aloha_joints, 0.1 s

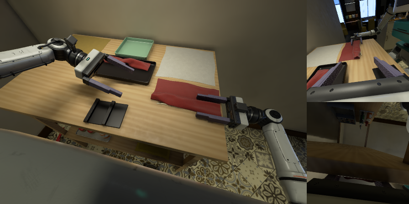R joints 18 26 -12 76 118 -86 -89, 456 -100 15, -1 100 0, -100 -1 0, 84. L joints 70 71 -82 89 -28 68 -94, 452 216 80, 1 -91 -41, -100 -1 -1, 126. Torso joints 314. Base. Head 14 54. Camera 141 18 423, 56 14 -81, 25 -97 0
[1.216, 1.234, -1.439, 1.556, -0.485, 1.182, -1.635, 0.98, 0.322, 0.449, -0.206, 1.334, 2.055, -1.501, -1.547, 0.66, 0.314, 0.000, 0.000, 0.000, 0.251, 0.948]

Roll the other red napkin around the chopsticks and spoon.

[1.216, 1.234, -1.439, 1.555, -0.485, 1.182, -1.635, 0.98, 0.322, 0.449, -0.205, 1.335, 2.055, -1.501, -1.547, 0.62, 0.314, 0.000, 0.000, 0.000, 0.251, 0.948]
